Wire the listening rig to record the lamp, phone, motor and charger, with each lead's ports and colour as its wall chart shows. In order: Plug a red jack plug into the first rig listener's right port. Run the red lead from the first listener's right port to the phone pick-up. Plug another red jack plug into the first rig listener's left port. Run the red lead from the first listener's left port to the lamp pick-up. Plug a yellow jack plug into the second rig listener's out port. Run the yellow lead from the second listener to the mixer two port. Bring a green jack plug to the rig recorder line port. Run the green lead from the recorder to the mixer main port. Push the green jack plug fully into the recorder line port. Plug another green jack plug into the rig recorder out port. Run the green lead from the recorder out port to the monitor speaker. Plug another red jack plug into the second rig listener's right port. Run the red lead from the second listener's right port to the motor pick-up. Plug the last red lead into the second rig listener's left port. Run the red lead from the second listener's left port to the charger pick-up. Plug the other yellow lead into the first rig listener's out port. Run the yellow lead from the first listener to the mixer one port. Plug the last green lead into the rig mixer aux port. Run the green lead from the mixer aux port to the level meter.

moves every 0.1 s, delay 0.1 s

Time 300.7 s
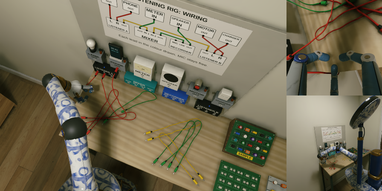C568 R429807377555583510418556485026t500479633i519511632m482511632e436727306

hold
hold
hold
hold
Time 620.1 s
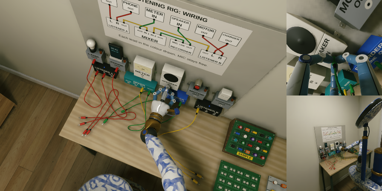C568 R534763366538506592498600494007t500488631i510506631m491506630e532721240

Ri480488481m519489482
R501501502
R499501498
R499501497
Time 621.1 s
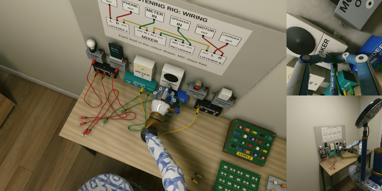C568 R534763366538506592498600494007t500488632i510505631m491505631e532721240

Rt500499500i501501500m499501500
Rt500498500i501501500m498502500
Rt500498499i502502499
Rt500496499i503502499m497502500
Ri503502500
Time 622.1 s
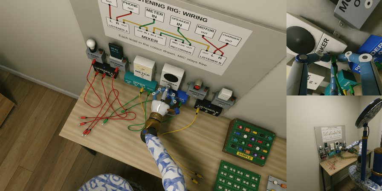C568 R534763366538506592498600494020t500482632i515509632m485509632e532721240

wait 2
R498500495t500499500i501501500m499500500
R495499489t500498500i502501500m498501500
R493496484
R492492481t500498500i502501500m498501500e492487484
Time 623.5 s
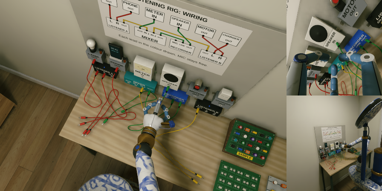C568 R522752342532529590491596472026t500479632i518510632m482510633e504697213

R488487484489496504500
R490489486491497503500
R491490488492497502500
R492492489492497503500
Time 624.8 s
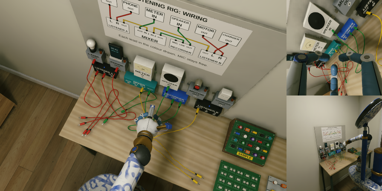C568 R513746330520556581487583446026t500479632i518510632m482510633e464688210

R463523510494486499500
R457526511493483499500
R454527512492481499500
R454528512492480498500
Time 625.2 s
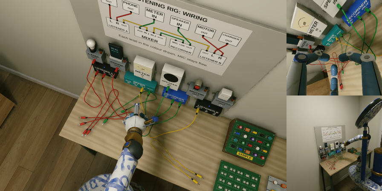C568 R495757334503563577501577437026t500479632i518510632m482510633e467687213

R453528512492479498500
R453527512492478498500
R454527513493478498500
R453528513494477498500
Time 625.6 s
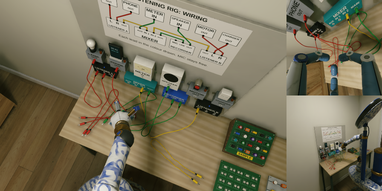C568 R471771340481574565528568432026t500479632i518510632m482510633e468686229

R452528513494477497500
R453527512495477498500
R453528512496477498500
R453528513496478498500
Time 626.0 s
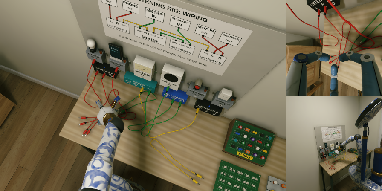C568 R450784345464580549553560441026t500479632i518510632m482510633e464689247

R453528513497479499500e484514541
R453528512498479500500
R453528512499480500500
R455529513500482500500
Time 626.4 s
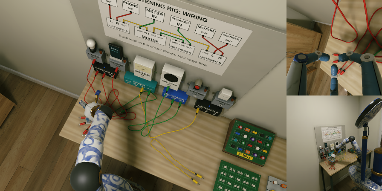C568 R432795350454582534569557455026t500479632i518510632m482510633e459694261

R459528512500485500500
R466527509499488500500
R476525506499492500500
R486523505499495501500
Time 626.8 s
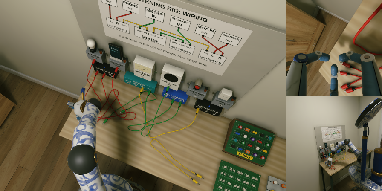C568 R415807354449583521578556470026t500479632i518510632m482510633e453703276

R494513502499498501500
hold
hold
hold
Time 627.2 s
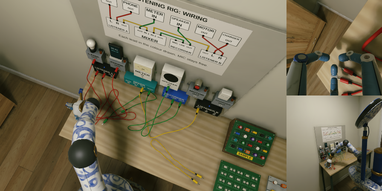C568 R412812355448583519578556472026t500479632i518510632m482510633e451707281

R498503493
R496506486
R496509487
R498511492
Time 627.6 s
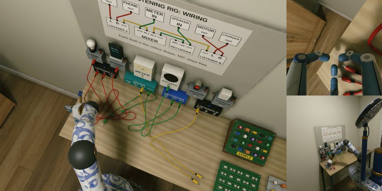C568 R411814351448583519578556472026t500479632i518510632m482510633e451706280

R499511496
R501509498
R506506499
R511503499
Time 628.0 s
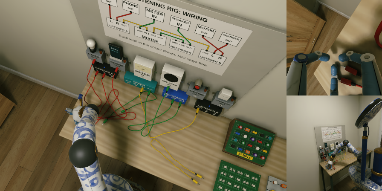C568 R411819349448583519578556472026t500479632i518510632m482510633e452707281

R513501497
R512500495
R513500497500498500500
R514500499500496500500m500501500
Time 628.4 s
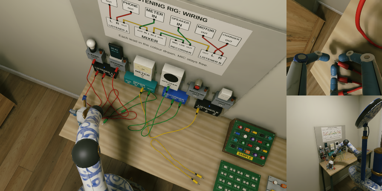C568 R417819348447583519578556472026t500479632i518510632m482510633e454707281

R512500500500493500500
R510500500500488500500
R506500499500480500500
R503500499500476500500
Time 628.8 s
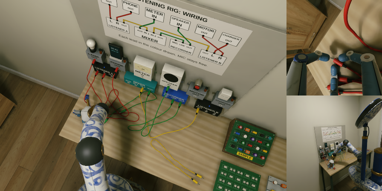C568 R421819347445583511581556484026t500479632i518510632m482510633e457708283

R502500499500484500500
hold
hold
hold
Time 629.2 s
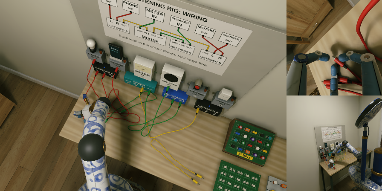C568 R422819347444583500583556500026t500479632i518510632m482510633e458711287

hold
hold
R500500500500499500500
R505500501500494500500m500501500
R510500502500490500500
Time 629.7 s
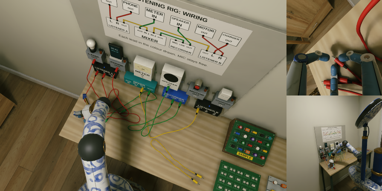C568 R422819347444583500583556500026t500479632i518510632m482510633e458711287

R508500502500493500500
hold
Rm501501500
hold
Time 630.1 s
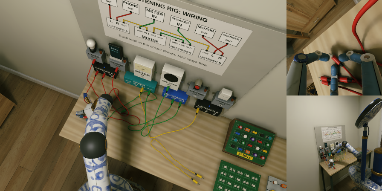C568 R425819347445583495583556508026t500479632i518510632m482511633e459713289

Rt500503500i498499500m502499500
R500503501500499500500t500508500i493496500m507496500
R501505502t500501500i499499500m501499500
R501504501t500504498i494497497m506497497
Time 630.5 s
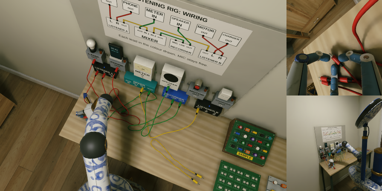C568 R425819347445583494583556509021t500482633i516509632m484509633e459714289

Rt500508495i490494493m511495493
Rt500511494i487493491m514493491
Rm512495492
Rt500503499i488495492
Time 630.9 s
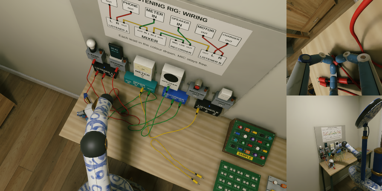C568 R425820348445583494583556509009t500489628i512505630m488504631e459714290

Rt500501501i487495491m513497491
hold
Rt500500502
hold
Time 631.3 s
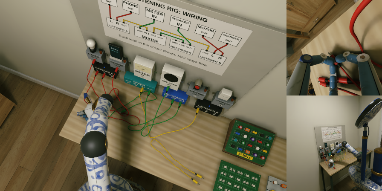C568 R425820348445583494583556509007t500492627i512505631m488503631e459714290

Ri487496490
R500497500m514498490
R500491500500500501500t500499502
R500487500
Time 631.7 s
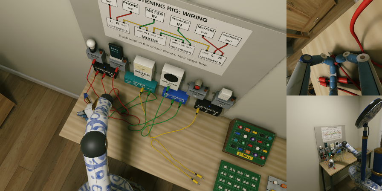C568 R425819348444583494582556509007t500491628i512505631m488503631e459714289

R500486500i486496489m514499490
R500485500500501502500
R500483499501501503500
R500481499501501503500m515500490
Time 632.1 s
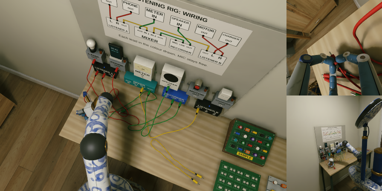C568 R425814348443582495581557508007t500491628i512506631m488503630e460712287

R500479499501502504500i486495489
R501476500501502505500t500500502
R501474499501502506500
R500480499501502505500m515501490e501492491
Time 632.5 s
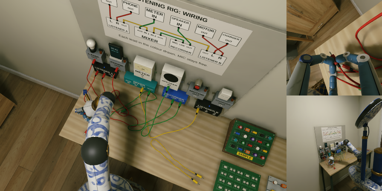C568 R425804347438578498578562508007t500491628i512506631m488503630e462707283

R501491499i486495488
R500498500
hold
Rt500500501
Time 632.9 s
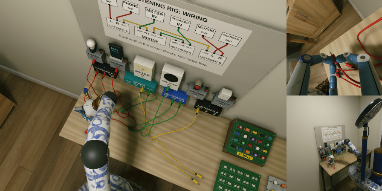C568 R425799347435576500576565507008t500491629i512506631m488503630e462705280

Ri485494487m516501490
hold
R500496500500501501500t500499501
R500483499501502504500m516502490
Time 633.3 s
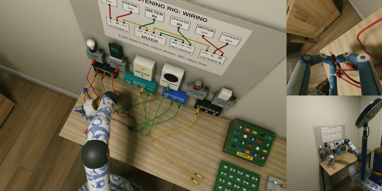C568 R425799347435576500575565507008t500491629i512506631m488503630e462705280

R501469498502503508500
R501460498503505511500
R500455498504506514500
R501450497504507516500
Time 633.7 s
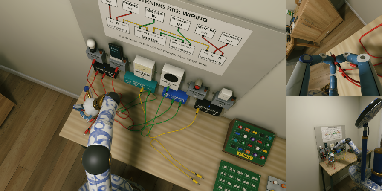C568 R425787347427568506568573505008t500490630i512506631m488503630e465701274

R501446497504508519500
R500442496505509521500
R500440497505509522500
R500438496506510523500m516503490
